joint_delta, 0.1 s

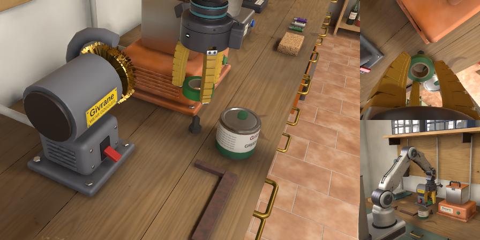R joints 4 37 96 47 -163, 506 -32 106, 0 0 -100, -36 -93 0, 58. Torso joints 541. Camera 323 499 460, 30 -73 -61, -90 -43 7

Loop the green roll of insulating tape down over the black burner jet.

R501500517487497490
